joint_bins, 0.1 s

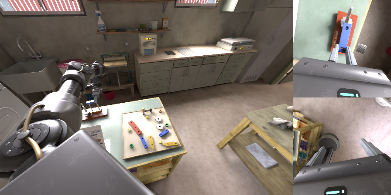R joints -27 134 18 109 -61 31 135, 449 -468 1202, 0 0 -100, 0 -100 0, 110. L joints 88 58 -126 37 -79 15 33, 385 756 968, -30 16 -94, 59 80 -5, 22. Torso joints 844. Base. Head 35 41. Camera 119 48 1548, 61 43 -66, 57 -82 0

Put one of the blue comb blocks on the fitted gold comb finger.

128 128 128 128 128 128 128 255 127 127 128 127 129 129 128 1 128 128 128 128 128 128
